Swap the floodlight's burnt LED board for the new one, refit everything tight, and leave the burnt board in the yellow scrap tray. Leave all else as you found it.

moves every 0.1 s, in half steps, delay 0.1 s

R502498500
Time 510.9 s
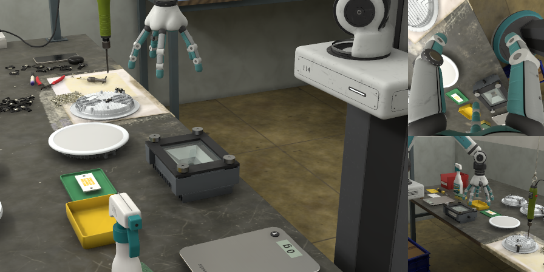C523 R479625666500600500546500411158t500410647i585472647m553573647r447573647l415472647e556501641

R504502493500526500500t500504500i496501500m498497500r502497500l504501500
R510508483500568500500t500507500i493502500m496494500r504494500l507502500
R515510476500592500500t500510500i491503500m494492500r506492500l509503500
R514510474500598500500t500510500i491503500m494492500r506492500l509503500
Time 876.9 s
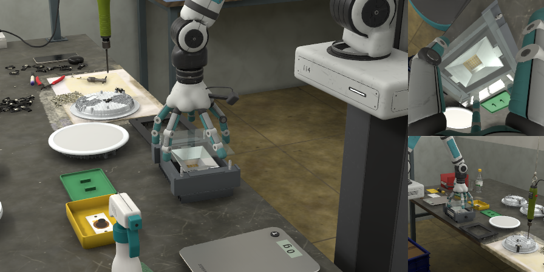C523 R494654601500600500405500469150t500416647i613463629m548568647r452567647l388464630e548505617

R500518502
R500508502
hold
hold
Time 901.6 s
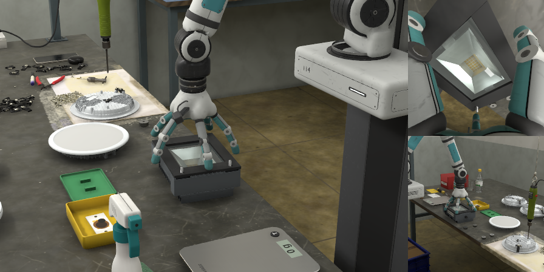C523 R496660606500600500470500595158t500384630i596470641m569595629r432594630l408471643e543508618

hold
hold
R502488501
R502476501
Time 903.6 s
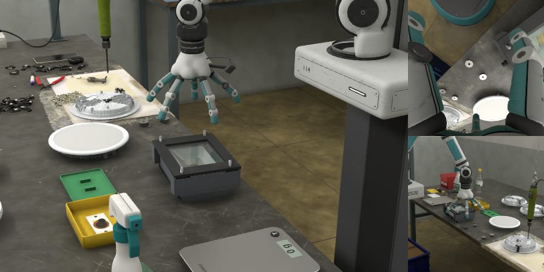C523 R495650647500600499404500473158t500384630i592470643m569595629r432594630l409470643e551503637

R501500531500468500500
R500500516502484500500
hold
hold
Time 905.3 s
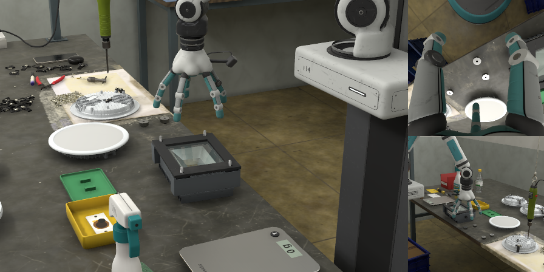C523 R495650654500600500414500449158t500410647i586472647m554574646r446574646l414472647e551503640

Rt500486492i498501499m498497500r502497500l503501499
Rt500500499i486504504m491488504r509488504l514504504
Rt500511503i474508506m484478506r516478506l526508506
Rt500537511i474508505m484478505r516478505l526508505
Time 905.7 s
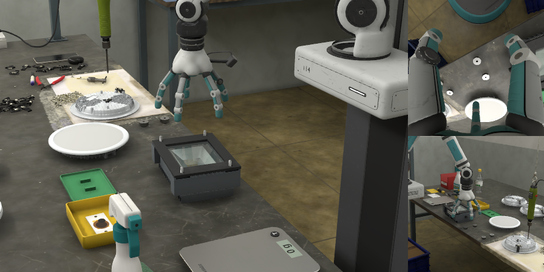C523 R495650654500600500414500449158t500403643i581474647m550569648r450569647l419474647e551503640

Rt500543508i474509502m484478502r516478502l526509502
Rt500543503i474509499m484478499r516478499l526509499
Rt500531498i474509497m484478497r516478497l525508497
Rt500522494i477508495m486480495r515480495l523508495
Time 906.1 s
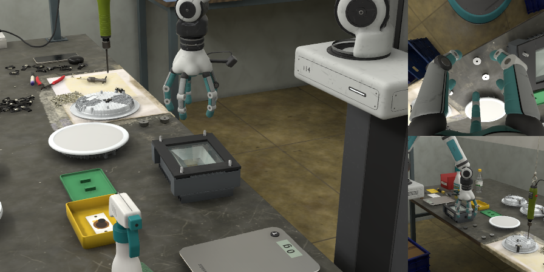C523 R495650654500600500414500449086t500450653i549484652m530542652r469542652l451484652e551503640

Rt500513494i484505495m490487495l516505495
Rt500507496l509503497
Rr502497499
Ri499500500
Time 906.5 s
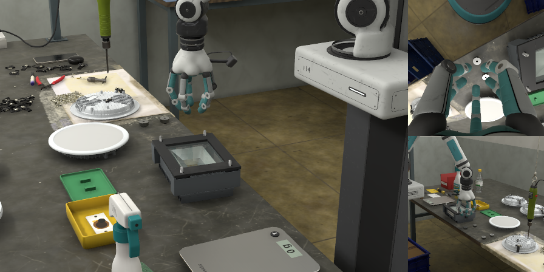C523 R495650654500600500414500449040t500473647i526492647m516523647r484523647l474492647e551503640

hold
R500502500t500502500i499500500m499499500r501498500l501500500
R500518500t500503499i496501499m498497499r503496498l504501499
R502536501t500507497i491503496m495492496r506491495l510503496
R502542501t500500501i499500500m500499500r500500499l500500501
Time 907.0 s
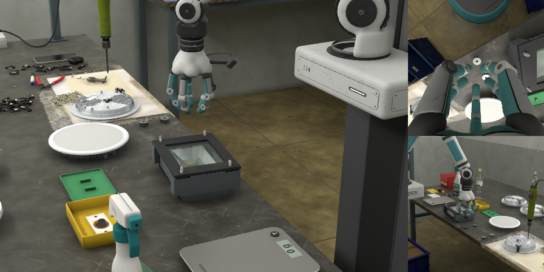C523 R495651654500600500414500449035t500475647i524492646m515521646r485520647l476492646e549504640

R502540500t500498501i502499501r498503501l497499501
R502534500i504499502
R502526500m501502501
R502514500
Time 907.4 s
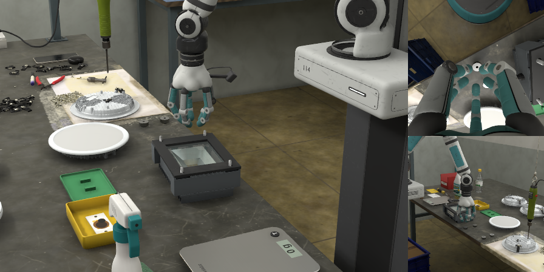C523 R495660654500600500414500449033t500475647i523492646m514519646r486520646l477492646e542509642

hold
hold
hold
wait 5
R500518498
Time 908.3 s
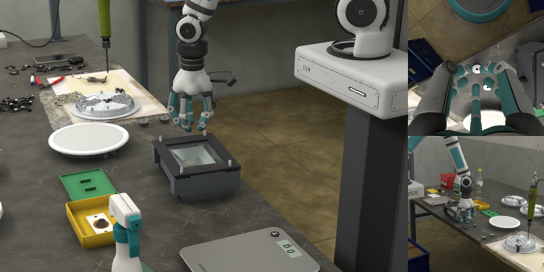C523 R495662654500600500414500449034t500475647i523492646m515520646r485520646l476492646e541510642

R497536497
R497540497
R498534499
R502528500
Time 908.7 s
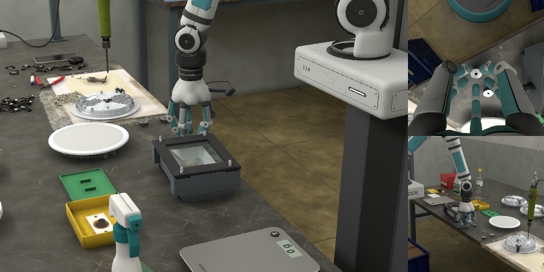C523 R494670654500600500414500449034t500475647i523492646m515520646r485520646l476492646e536514643

R502520501
hold
hold
R502498500
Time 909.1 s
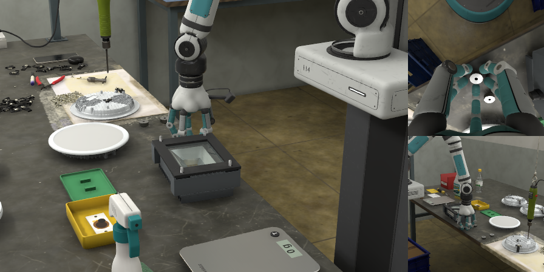C523 R494673654500600500414500449034t500475647i523492646m515520646r485520646l476492646e533517644

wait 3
Rt500504500i497501500m498498500r501498500l503501500
Rt500505500i496501500m498497500r503495500l504501500
Rt500505500i495501500m498496500r505493500l505501500
Rt500505500i495502500m498496500r503497500l505502500
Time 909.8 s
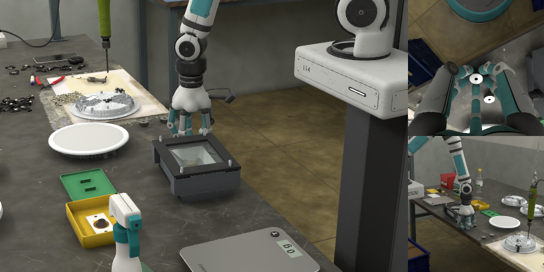C523 R494673654500600500414500449030t500478647i522493647m514519646r486519646l478493647e533517644

Rt500505500i495502500m497496500r503497500l505502500
Rt500500499i499501500m497496500r500501500l504502500
Rt500503497i495501497m497496497r503495497l504501497
Rt500507496i490503494m494492494r507490494l509503494
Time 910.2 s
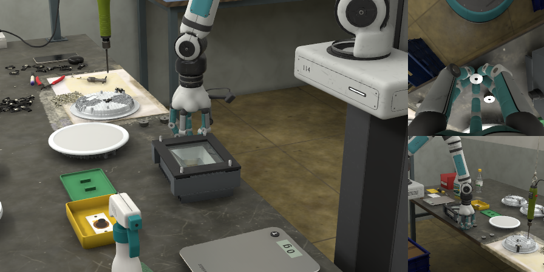C523 R494673654500600500414500449024t500481647i518494647m512516647r488516647l482494647e533517644

Rt500510495i486504492m492489492r509487492l513504492
Ri488504493r509489493l512504493
Rm493491494
hold
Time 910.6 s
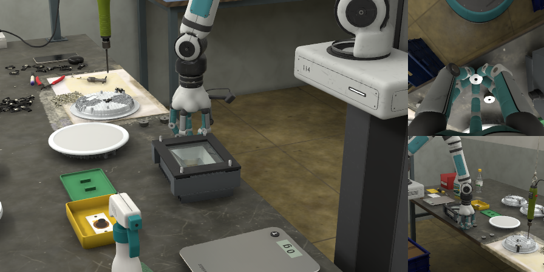C523 R494673654500600500414500449021t500482646i517494646m511515646r489515646l483495646e533517644

Rm492491494
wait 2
R502486500
R502472500
R502462501
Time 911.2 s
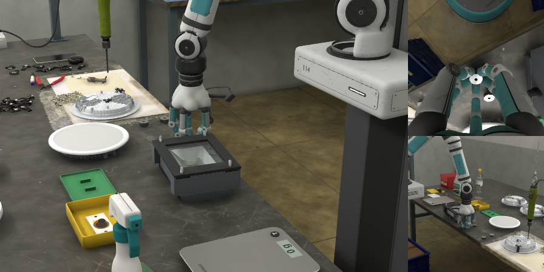C523 R494671654500600500414500449021t500482646i517494646m511515646r489515646l483495646e533516644

R502456501500494500500
R501448498500460500500
R503444495500422500500
R505444488500406500500
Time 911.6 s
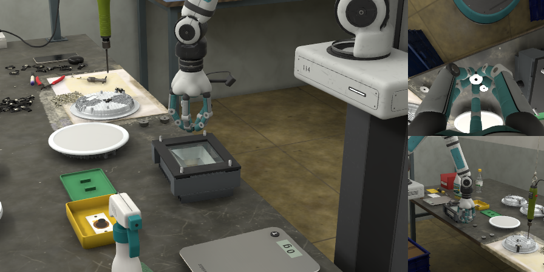C523 R494661653500600500427500432021t500482646i517494646m511515646r489515646l483495646e540510642

R508446482500404500500
R510450473500402500500
R512458466500402500500
R514468457500404498500
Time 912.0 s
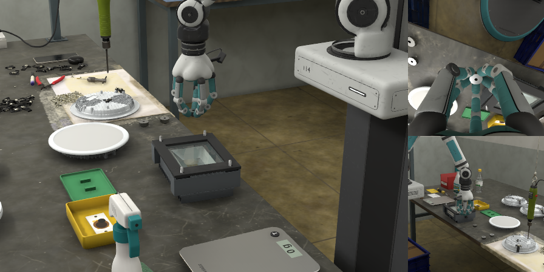C523 R495651649500600500482500402021t500482646i517494646m511515646r489515646l483495646e550503638

R515476453500404500500r509489493l512502494
R518484448500402500500
R518490448500404500500
R519494450498410499500
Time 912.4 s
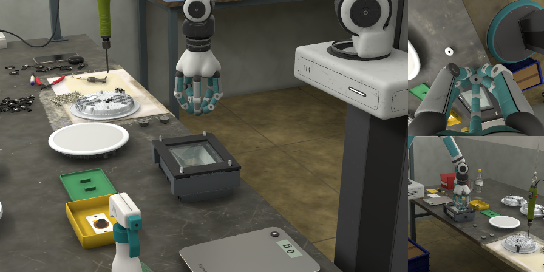C523 R499646639500600501553501415021t500482646i517494646m511515646r489515646l483494646e557500633

R516494455498418500500
R512496464500432500500
R510496473500450500500
R505496486498474500500
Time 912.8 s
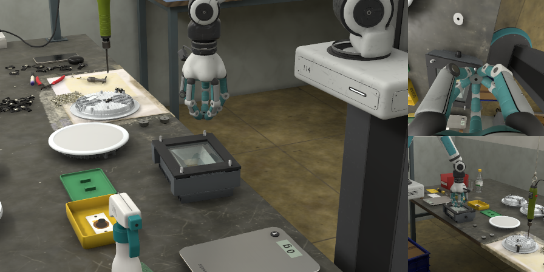C523 R502645628500600501594500466021t500482646i517494646m511515646r489515646l483494646e560499629

R501498498498492500500
Rm491491493l511504494
hold
hold
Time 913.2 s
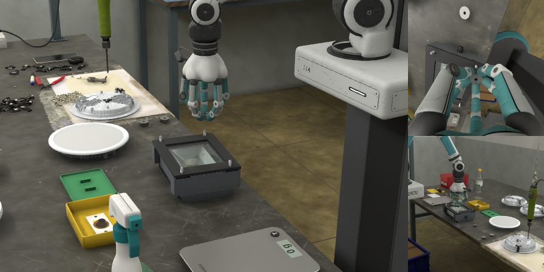C523 R503645627500600500596500474021t500482646i517494646m511515646r489515646l483494646e560498629

hold
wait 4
R502502501
R502506501
R500508502
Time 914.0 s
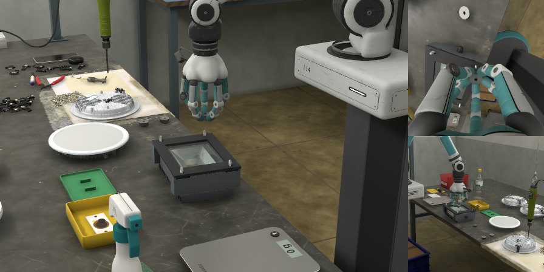C523 R503645627500600500596500473021t500482646i517494646m511515646r489515646l483494646e560498629

R500508502
R500508502
R500508502
R500508502
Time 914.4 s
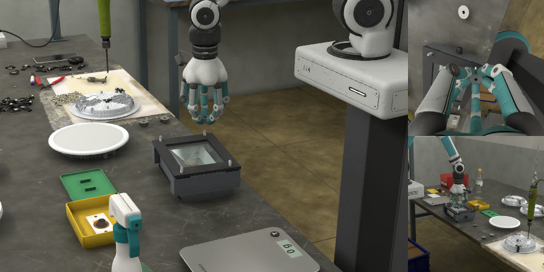C523 R503647627500600500596500473021t500482646i517494646m511515646r489515646l483494646e558499629

R502508501t500508496m492491494r510488492
R502508501
R502508500
R500510500i489503494m492492494l512502494
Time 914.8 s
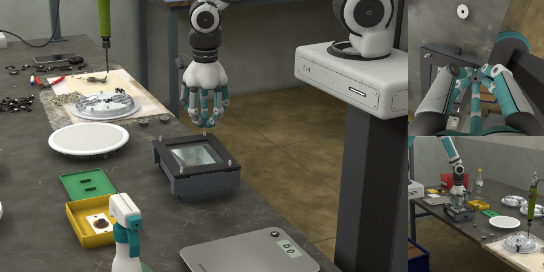C523 R503649628500600500596500473021t500482646i517494646m511514645r489515646l482495646e556500629

R500510502
R500508502t499507497i491503496m493494496r509490493l510501495
R502508501t499506498i493502497m495496497r507491494l509500496
R502510500
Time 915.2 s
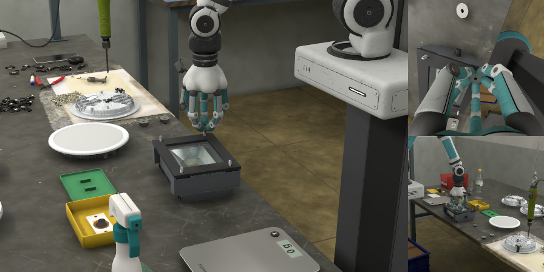C523 R503652627500600500596500473021t500482646i517494646m511514645r489515646l482495646e554501629

R500510500t499506497
R500508502t499507497l508501496
R502508501
Rt499507496i491503495m493494495r508491493l510501495
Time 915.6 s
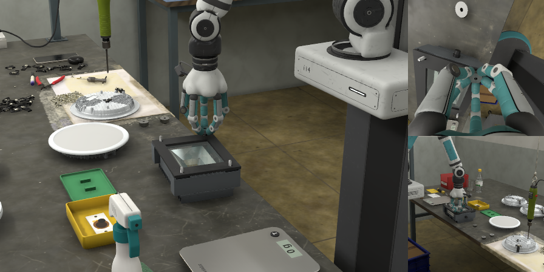C523 R503654627500600500596500473021t500481647i517494646m511515645r489514646l482494646e552502629

R500498502t499508496i490503494m493493495r509490493l511502495
Ri489503494m492493495r509489492
Rl512502494
Rt499509496
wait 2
Rt499506497i493502497m495496497r508492495l509501496
R502502500t499506497
R502506500t499506497r508491494
Rt499507497i492502496m494495497
R500498502t499508496i490502495m494494496r509489493l511501495
Rt499508496i490503495m493493496
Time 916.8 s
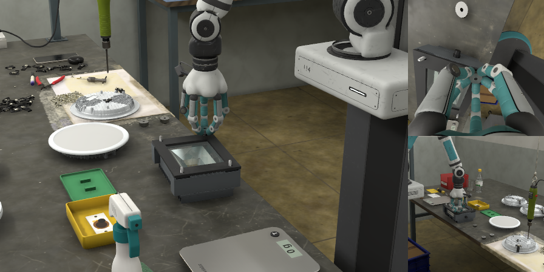C523 R503654627500600500596500473021t500482646i517494646m511515645r489515646l482494646e552502629

Rt499508496
Rt499508496r509489492
Rt499508496
hold
R502500500t499506497i493502497m495496497r508491494l509500496
R502504500t499506497
R502508501t499507496i492502496m495495496l510501495
Rt499508496i491502495m494494496r509490493l511502495
R500498500t499509495i489503494m493492495r510488491l512502494
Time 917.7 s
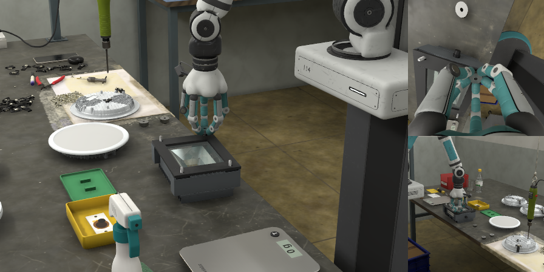C523 R503654627500600500596500473021t500482646i517494646m511515646r489515646l482494646e552502629

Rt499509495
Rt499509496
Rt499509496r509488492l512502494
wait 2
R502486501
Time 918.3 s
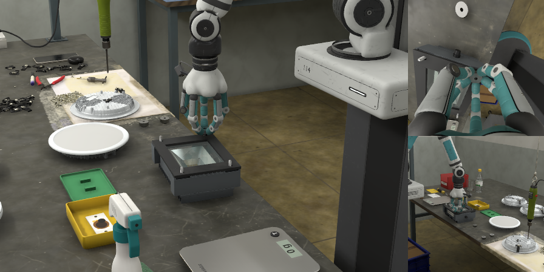C523 R503654627500600500596500473021t500482646i517494646m511515645r489514646l482494646e552502629

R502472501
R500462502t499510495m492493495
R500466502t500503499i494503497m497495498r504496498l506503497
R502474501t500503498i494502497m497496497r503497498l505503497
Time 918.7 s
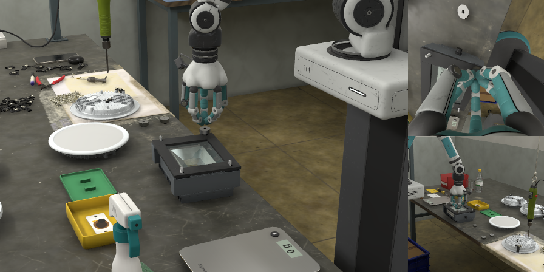C523 R502648627500600500596500473005t500488643i510496642m507509642r494507641l489495643e556500629

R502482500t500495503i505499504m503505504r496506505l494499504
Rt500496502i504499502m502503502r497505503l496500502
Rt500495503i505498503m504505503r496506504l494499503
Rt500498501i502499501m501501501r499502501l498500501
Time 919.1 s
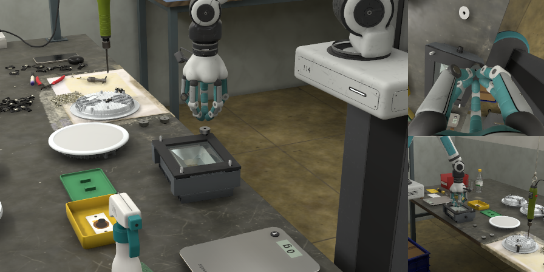C523 R503645627500600500596500473013t500485645i513496645m509512645r491511645l486495645e560499629

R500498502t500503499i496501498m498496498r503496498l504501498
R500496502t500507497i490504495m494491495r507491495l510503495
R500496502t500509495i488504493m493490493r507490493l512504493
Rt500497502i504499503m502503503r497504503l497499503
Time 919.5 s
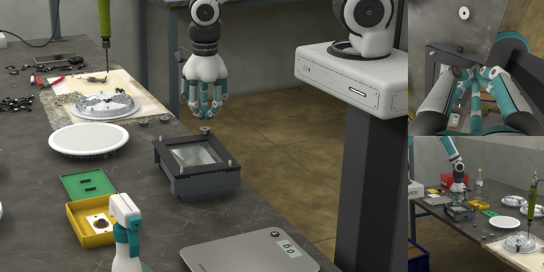C523 R503645627500600500596500473007t500488644i510497644m507509644r494508644l489496643e560498629

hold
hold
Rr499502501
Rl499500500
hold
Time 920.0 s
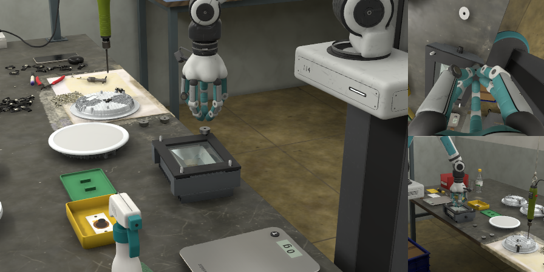C523 R503645627500600500596500473016t500484647i515495647m509513647r491513647l485495647e560498629

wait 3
Rt500497500i504499500m502503500r498503500l497499500
Rt500493500i507498500m504506500r496505500l493498500
Rt500491500i509497500m505507500r495507500l491497500
Rt500494500
hold
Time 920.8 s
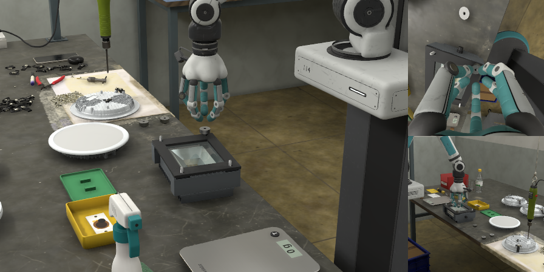C523 R503645627500600500596500473029t500476647i521493647m513518647r487518646l479493646e560498629

hold
R502508500
R504524499
R504534499
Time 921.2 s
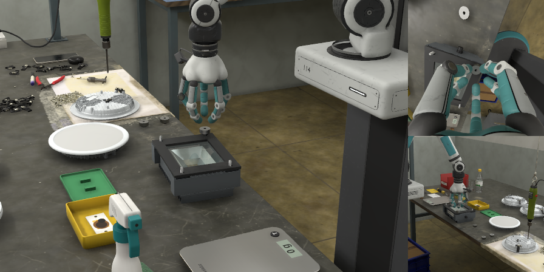C523 R503647627500600500596500473034t500475647i524492647m515520647r486520647l476492646e560499629

R502534500
R500526500
R500518502
R500512502
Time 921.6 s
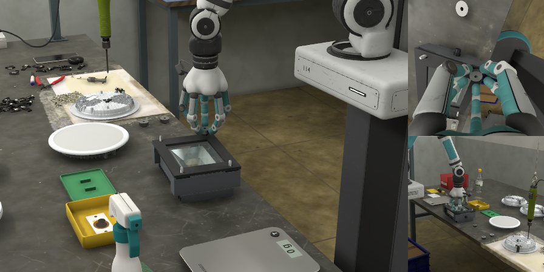C523 R503653627500600500596500473034t500475647i524492647m515520647r485520647l476492646e553502629

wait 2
Rt500501500i499500500m499499500
Rt500504500i496501500m497497500r502497500l503501500
Rt500506500i495502500m497496500r503496500l504502500
R502498501500502500500t500506500i495502500m497495500r503496500l505502500
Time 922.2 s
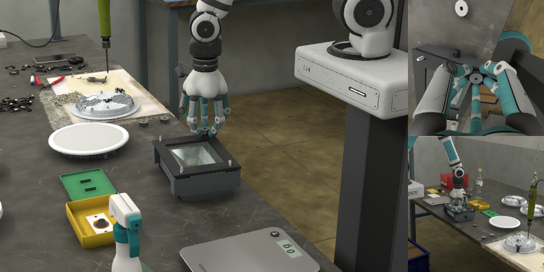C523 R503655627500600500596500473033t500476647i524492647m514520647r486520647l476492646e551502629

R502498501500506500500t500505500i494502500m497495500r503495500l505502500
R502500501500522500500t500500499r503496500l505501500
R502500500500542500500t500503498i497501498m498498498r501499499l501500499
R502500500500568500500t500507497i493503496m495494496r503495497l506501497
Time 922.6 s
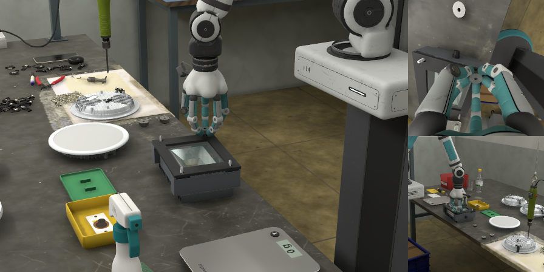C523 R503654627500600500594500466023t500480648i519494648m511515648r489515647l481494647e551502629

R502500500500590500500t500511495i489505493m492490493r506491494l510503494
R502498500500600500500t500512494i487506492m492489492r507490493l512503493
R502498500500604500500i487506492m492488492r507490493l512503493
R502498501500604500500m492489493
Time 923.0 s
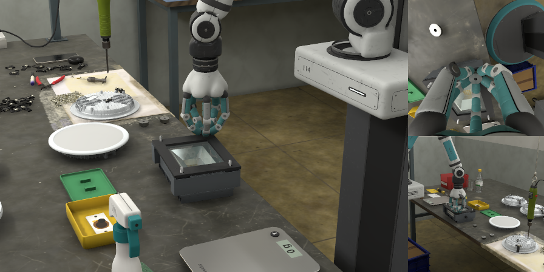C523 R503655627500600500556500417020t500481647i517493646m510514646r490514646l482495646e551502628

R502498501500602500500i488506493r506490494l512502494
R502498501500602500500
R502498501500602500500
R502498501500604500500
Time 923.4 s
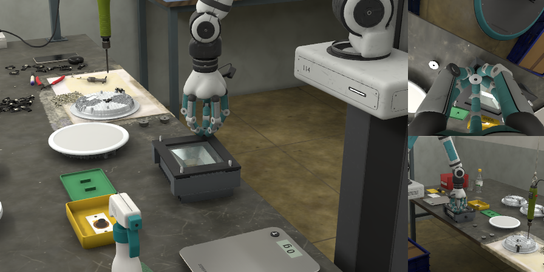C523 R503655627500600500482500402020t500481647i517494646m510515646r490514646l482495646e551502628

R502498501498604500500
R502498501498602500500
R504498501500602500500m494488493l513501494
R504498499500602500500
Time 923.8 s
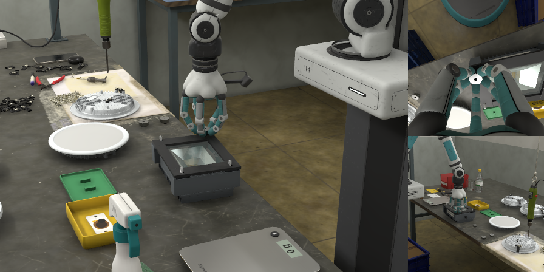C523 R503655627500600500418500443020t500482647i517494646m510515646r489514646l482495646e551502629

R504498499500602500500
R504498501500604500500
R504498501500604500500
R504498499500602500500
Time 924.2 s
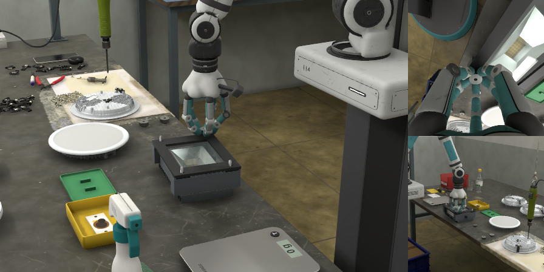C523 R503655627500600500401500517020t500482646i517494646m510515646r489515646l482495646e551502628

R504498499498602500500
R504498499498602500500
R504498499500604500500t500510495m494486492r507488493
R504498499500604500500
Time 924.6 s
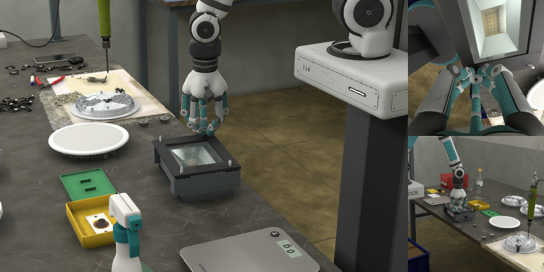C523 R503655627500600500442500581020t500482646i517495646m510515647r490515646l482495646e551502628

R504498499500602500500
R504498499500602500500
R502498500500602500500
R502498500500602500500
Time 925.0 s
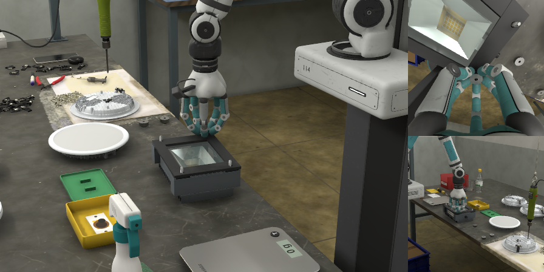C523 R503655627500600500516500599020t500482646i518494646m511515647r490515646l483495646e551503628

R502498500500604500500
R502498500500602500500
R502498500500572500500
R502498500500530500500i488507493m492487492r505489493l512500494
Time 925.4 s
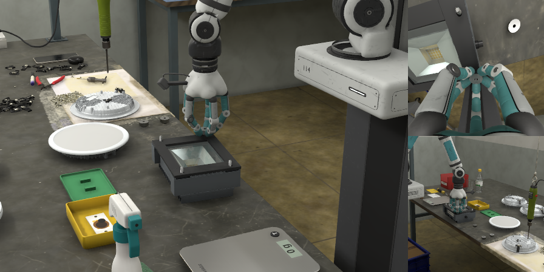C523 R503655627500600500581499559020t500482647i518494646m511514647r490514646l483495646e551503628

hold
hold
Rt500507497i492504496m495491495r503493496l508500496
R502498500500496500500t500502499i498501499m499498499r501498499l502500499
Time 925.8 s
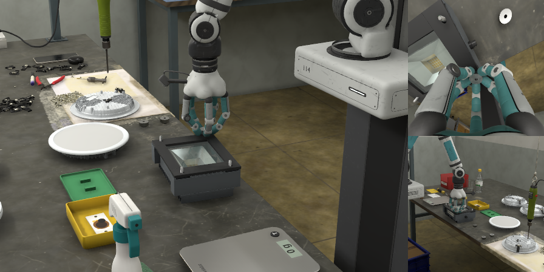C523 R503655627501600500588499548020t500482647i518494646m511515647r490514646l483495646e551503628

R500498500500486500500t500499500i500499500m501500500r500501500l499500500
R500498500498470500500i501500500m501500500
R500498500498440500500t500499500m501500500r500501500l499500500
R500500502500412500500i501500500m501500500r500501500
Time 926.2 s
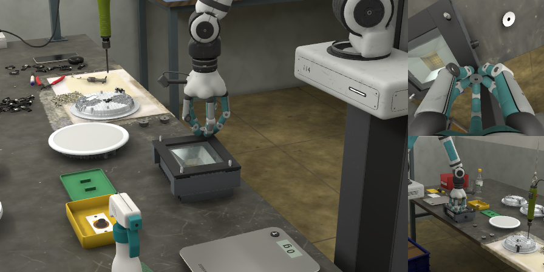C523 R503655627500600500582500557024t500480647i519494647m512516647r489516646l481494646e551503629

R500500502500398502500t500496499i503498499m502502499r498503499l497499499
R502498500500396500500t500495500i505498499m503504499r497504500l495498500
R502498500500396500500t500496500i504498500
R500498502498396500500r498502501
